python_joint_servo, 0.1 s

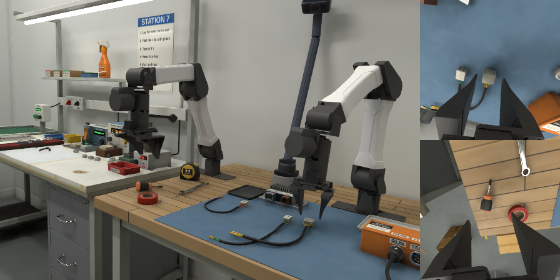R joints 1 26 72 83 91 0, 399 -298 929, -1 -2 -100, -2 100 -2, 75. L joints 17 -3 127 47 93 30, 288 217 836, 16 0 -99, -23 97 -3, 46. Camera 1124 542 1146, -77 -62 -15, -63 77 4
right.servo_j([0.016, 0.447, 1.252, 1.449, 1.590, -0.003])
right.gripper.move(0.075)
left.servo_j([0.292, -0.057, 2.217, 0.826, 1.621, 0.528])
left.gripper.move(0.046)

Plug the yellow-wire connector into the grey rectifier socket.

left.servo_j([0.294, -0.050, 2.257, 0.768, 1.618, 0.522])
